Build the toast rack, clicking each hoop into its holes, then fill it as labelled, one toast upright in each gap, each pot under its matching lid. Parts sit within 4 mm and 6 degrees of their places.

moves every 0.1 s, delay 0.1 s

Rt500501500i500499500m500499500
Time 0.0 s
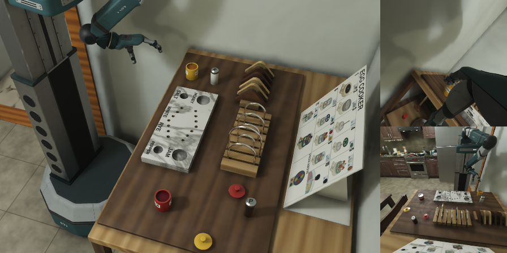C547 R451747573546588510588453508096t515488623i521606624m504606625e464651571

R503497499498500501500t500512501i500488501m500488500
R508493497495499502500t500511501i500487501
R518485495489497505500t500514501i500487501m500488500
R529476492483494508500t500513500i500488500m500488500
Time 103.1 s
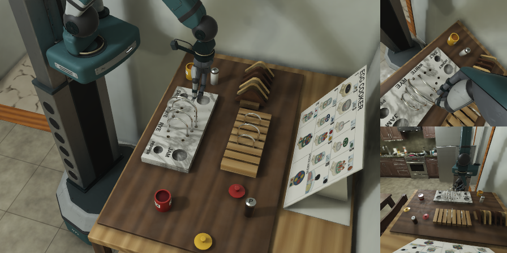C547 R504726491482580443524560576013t515532624i522560626m504560624e447615525

R549503480t500499500m500502501
R549505480
R548509479
R546512480
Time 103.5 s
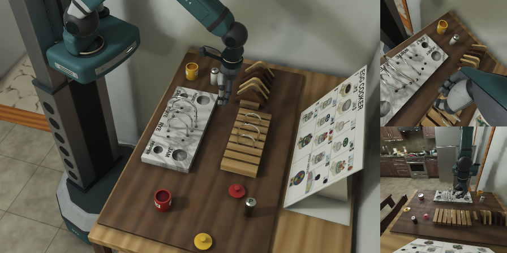C547 R525727483481580443524560576018t515531624i521563626m504563626e461628519

R540513482
R533512485
R523509489
R514506493
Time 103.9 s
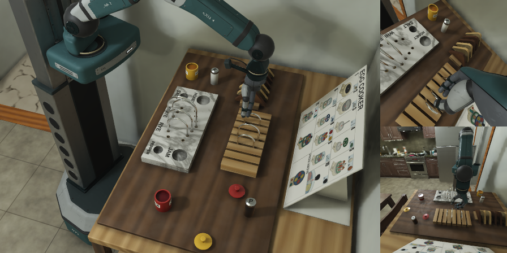C547 R541733476481580443524560576018t515531624i521564626m504563626e472643514

R507502497
R502500499
hold
hold
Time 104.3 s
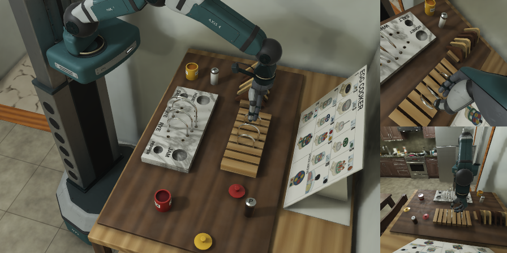C547 R544734475482580443524560576018t515531624i521564626m504563626e473644514

hold
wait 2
R500503500
R500507499
R499511498
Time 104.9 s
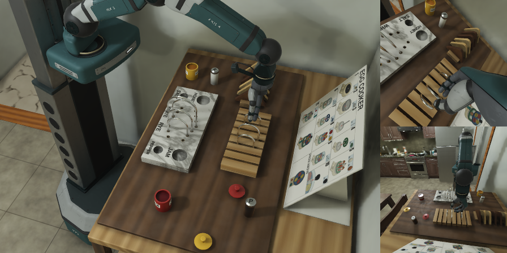C547 R544734475482580443524560576018t515531624i521564626m504563626e473645514

R499513498
R499512498
R499509497t500505500i500494500m500494500
R499506497
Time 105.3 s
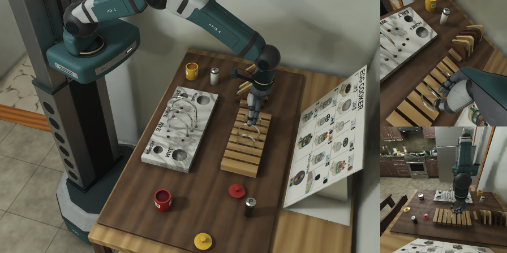C547 R543739474482580443524560576018t515531624i521563626m504563626e474647513

R499504498i500494499m500494499
Rt500504500i500493499m500494499
Rt500504500m500495500
R500500500m500495500
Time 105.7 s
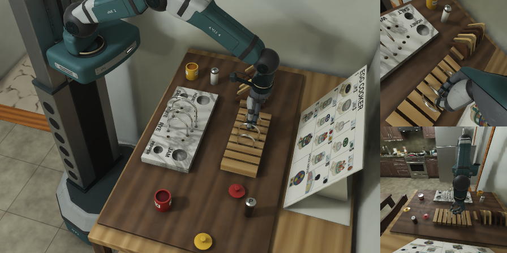C547 R543741473482580443524560576006t516536624i521556625m504556625e474647512

Rt499500500i500497500m500499500
Rt500501499i500501500
R500497500i500501500
R500494500t500504499i500500499m500498499
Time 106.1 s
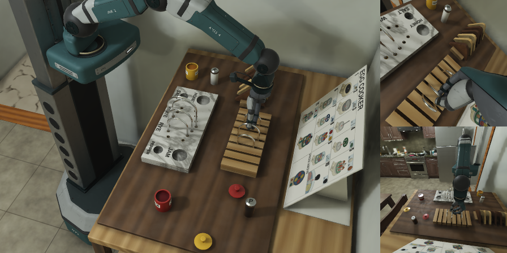C547 R543741473482580443524560576002t515537624i521554625m504554626e474647512

R500488500t500503500i500498500
R499483501t500502500
R496476502500501500500
R493470505
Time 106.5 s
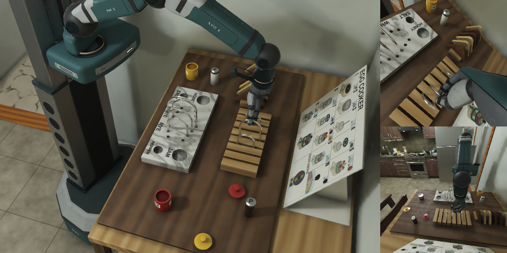C547 R542734473482580443524560576001t515538624i521554626m504553625e472644513

R488464508
R482461512
R477458515500501500500
R474458517
